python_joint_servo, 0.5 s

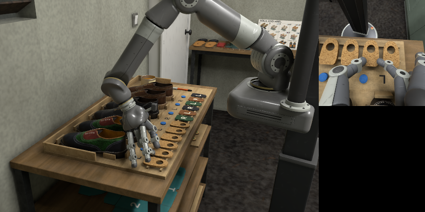R joints -38 51 -6 97 -4 77 -102, 385 287 50, -53 -11 -84, -20 98 0, 28, tips 0 -27 176, 30 118 162, 0 24 178, -30 118 163. Torso joints 853. Base. Camera -135 1151 641, 46 -80 -39, -86 -50 2
arm.servo_j([-0.669, 0.891, -0.102, 1.685, -0.067, 1.343, -1.783])
arm.gripper.move(0.028)
arm.move_thumb(0.000, -0.027, 0.176)
arm.move_index(0.030, 0.118, 0.162)
arm.move_middle(0.000, 0.024, 0.178)
arm.move_ring(-0.030, 0.118, 0.163)
torso.move(0.853)
base.move(0.000, 0.000, 0.000)

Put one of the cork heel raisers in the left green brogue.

arm.servo_j([-0.695, 0.765, -0.118, 1.724, -0.091, 1.324, -1.736])
arm.gripper.move(0.013)
arm.move_thumb(0.000, -0.026, 0.176)
arm.move_index(0.030, 0.113, 0.166)
arm.move_middle(0.000, 0.021, 0.177)
arm.move_ring(-0.030, 0.113, 0.166)
